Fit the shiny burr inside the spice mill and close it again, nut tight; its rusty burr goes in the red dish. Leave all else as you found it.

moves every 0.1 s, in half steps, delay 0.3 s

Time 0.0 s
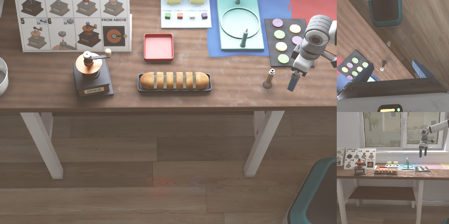C561 R616829473500600500447500415110e699751437

hold
B501500503
B502500510
B503500522
B505500536
R499500497 B508501550
B510501562
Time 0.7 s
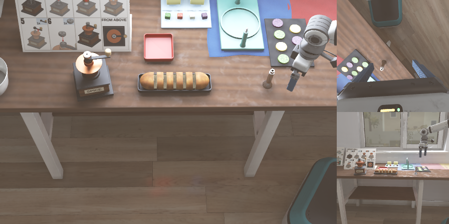C561 R615829473500600500448500415110e699751437

B511501574
B512502587
R499500497 B515504596
R499500497 B516504603
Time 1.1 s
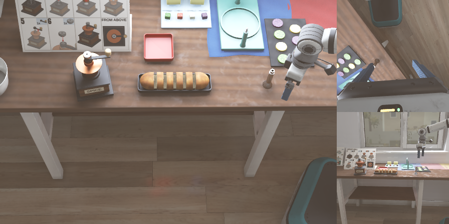C561 R608829463500600500456500410110e695751436

B517505606
R500500500500498500500 B516506609
B517508607
B515508605
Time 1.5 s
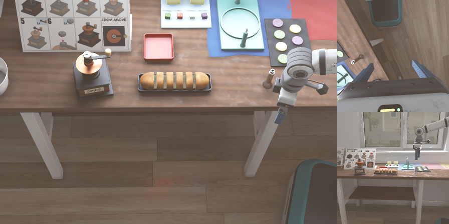C561 R598829441500600500476500403110e689751433

B515510600
B515513594
B512511587
B509512581
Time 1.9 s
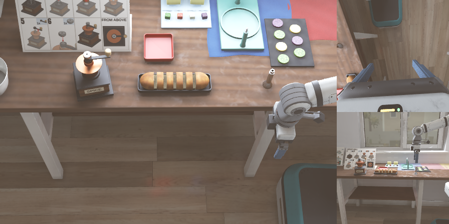C561 R592829412500600500503500400110e682751428

B510516564
B507515556
R503496508 B506516551
B506518539
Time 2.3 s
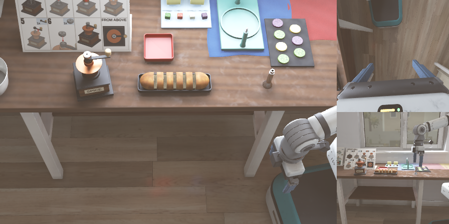C561 R592829385499600500525500403110e676751421

R497502496500502500500 B505518530
R502498505 B505518521
B505519510
B508519502
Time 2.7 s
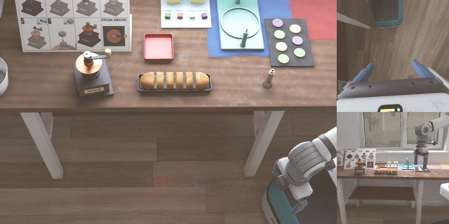C561 R595829372500600500536500407110e674751417

B513519497
R498500499 B519519487
B525518474
B530517466
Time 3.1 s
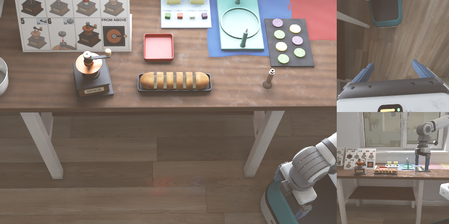C561 R596829368499600500539500408110e674751416

B534516458
R497502501 B539515449
B544513443
B548512437
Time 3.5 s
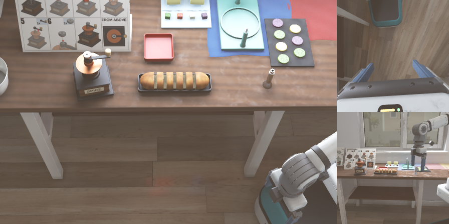C561 R587829364499600500539500408110e667751412

B551510433
R499498502 B555508429
B558506427
R499500502 B560505425
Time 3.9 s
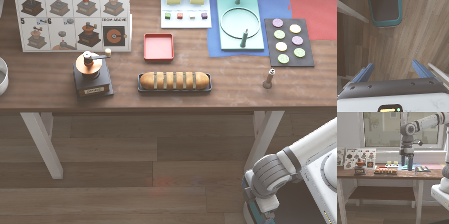C561 R569829364499600500534500406110e651751408

B561503423
B563500422
B563498422
B562497425
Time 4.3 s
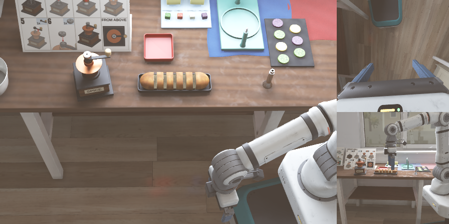C561 R543829367499600500526500403110e630751403

B561495430
B560493435
B558493441
B556492448
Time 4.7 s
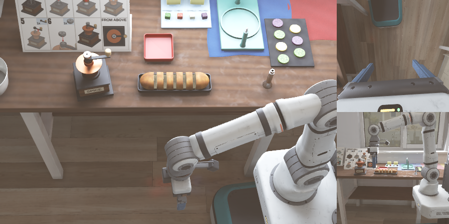C561 R514829376499600500514500401110e605751401

B554491455
B550491461
B547490470
B542490480
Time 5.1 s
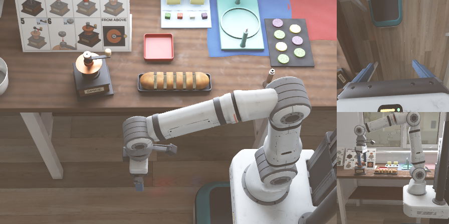C561 R487829390499600500501500400110e581751402

R501500498 B538490488
R502500496 B533489492
B529489496
B524489499
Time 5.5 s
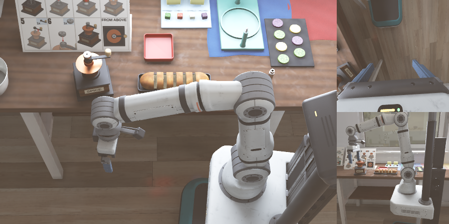C561 R467829403500600500490500401110e561751406

B519489502
B514488505
R503498499 B508488506
hold
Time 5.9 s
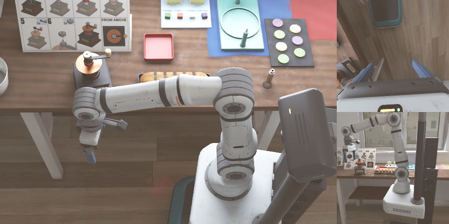C561 R456829409500600500485500401110e549751408

hold
hold
hold
R495498529500518500500 B500500500
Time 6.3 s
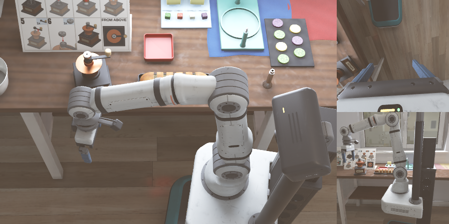C561 R454829409500600500486500401110e545751409

R491496560500540500464
R488494583500568500500
R485494586500590500500
R486496584500600500500
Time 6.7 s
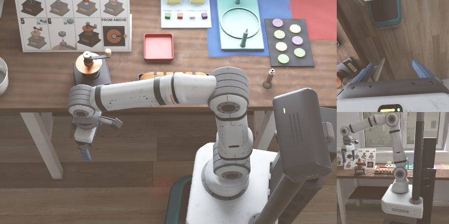C561 R454829412500600500478500403110e545751409

R487494587502602501500
R487496587501602498500
R485496586501602498500
R485496586502602501500
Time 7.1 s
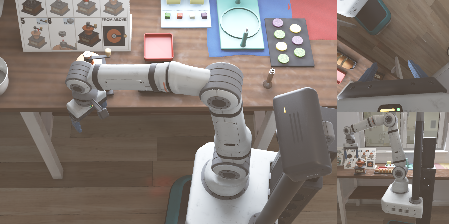C561 R451828429499600500425499434084e542752412

R486496584502602501500
R487498585500602500500
R485498586500602500500
R485498586503602499500
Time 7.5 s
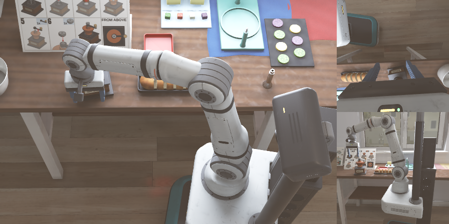C561 R448827447500600500400500502074e535754417

R487498585503602499500
R487500585500602500500
R487502587502602501500
R485504586502602501500
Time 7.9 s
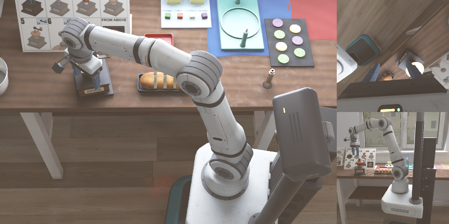C561 R445826465500600500427500568074e529757424

R485504586502600501500
R487508587500592500500
R486512582500578500500
R487518567502546501500
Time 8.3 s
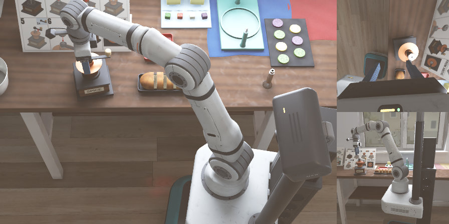C561 R442827483500600500491500600074e521761433

R492520547
R498514523502502501500
hold
hold
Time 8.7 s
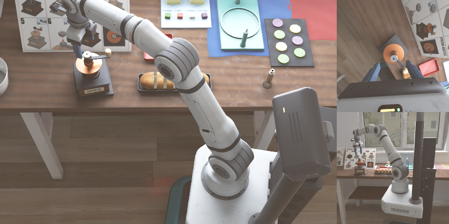C561 R439830498500600500535500594074e515768443

hold
hold
R502524492499506497474
R503546484499510497500
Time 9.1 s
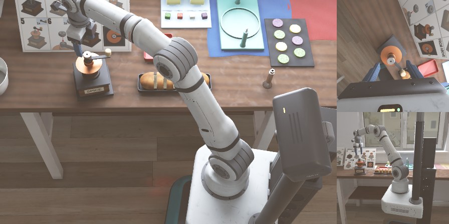C561 R439831500499600500536500593074e514769444

R503556486500508500500
R504544493
R503526499
hold
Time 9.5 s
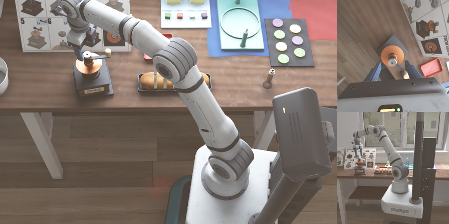C561 R439837498501600500539500592063e513769444

hold
R500498500500500500460
R500500500500500500460
R500500500500500500460
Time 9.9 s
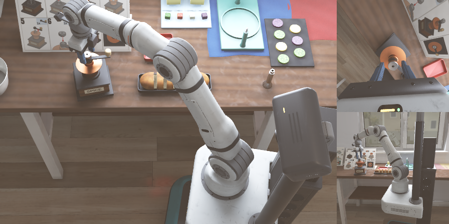C561 R439842498500600500540500592048e514769444

R500500500500500500460
R500498500500500500467
hold
hold
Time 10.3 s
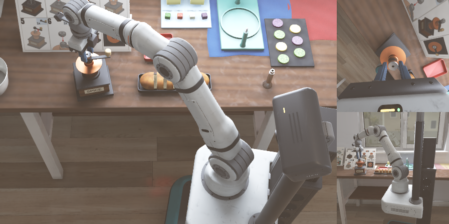C561 R439842498500600500540500592028e514769444

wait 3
R500500500500454500500
R500500500500408500500
R500500500500384500500
R501500498500380500500
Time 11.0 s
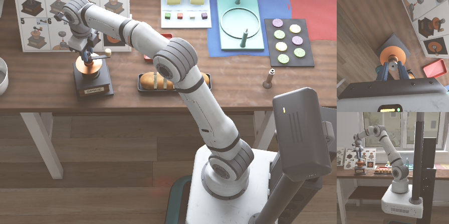C561 R439842498500600500538500592026e514769444

R501500498500380500500
R501500498498382499500
R501500498498384499500
R501500498500382500500
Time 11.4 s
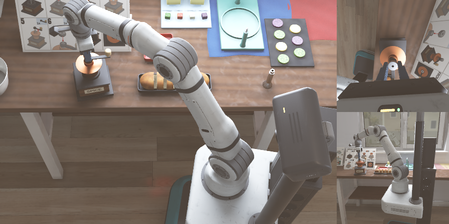C561 R439842498500600501459500591026e514769444

R501500498498382499500
R501500498498382499500
R501500498498384499500
R501500498500384500500
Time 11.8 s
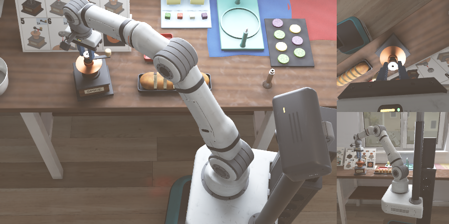C561 R439842498500600501405500531026e514769443

R501500498500382500500
R501500498498382499500
R501500498498382499500
R501500498500382500500
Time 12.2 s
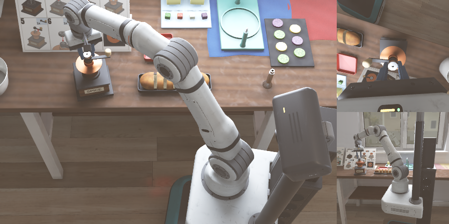C561 R439842498499600501413500451026e514769443

R501500498500382500500
R501500498498384499500
R501500498500384500500
R501500498500382500500
